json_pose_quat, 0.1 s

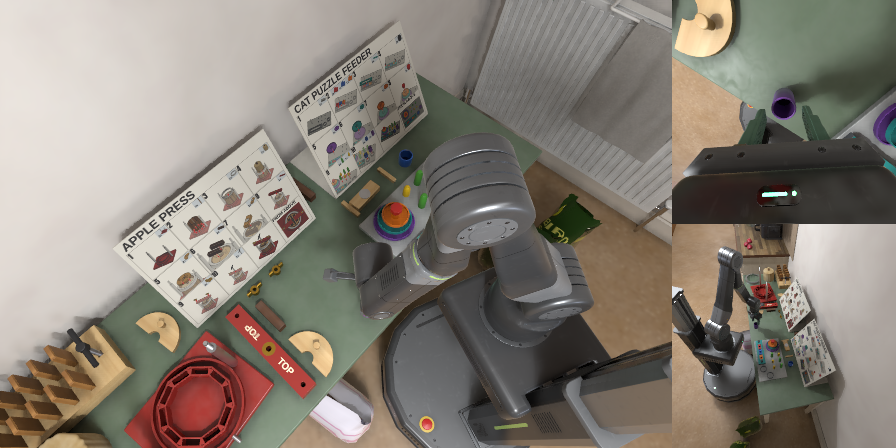R 218 285 83, 0 0 -100, 91 -42 0, 51. Base. Camera -38 448 1068, 43 -15 -89, -39 -92 -3
{"arm": {"position": [0.218, 0.285, 0.083], "rotation": [0.001, -0.842, -0.539, 0.000], "gripper": 0.051}, "base": [0.000, 0.000, 0.000]}

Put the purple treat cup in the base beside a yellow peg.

{"arm": {"position": [0.218, 0.285, 0.071]}}
